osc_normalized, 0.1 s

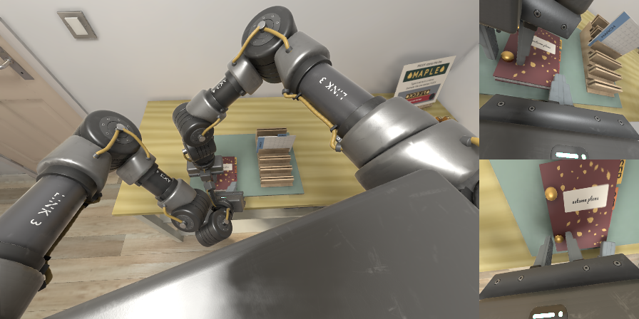R 437 -26 842, 0 0 -100, -23 -97 0, 26. L 384 -101 842, 70 -49 -53, -39 -87 29, 0. Base. Head -20 57. Camera 114 -24 1453, 51 -19 -84, -34 -94 0

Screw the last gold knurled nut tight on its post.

[0.001, -0.001, -0.002, 0.004, -0.003, 0.327, 0.53, 0.000, 0.000, 0.000, 0.000, 0.000, 0.000, 1.00, 0.000, 0.000, 0.000, 0.000, 0.000]
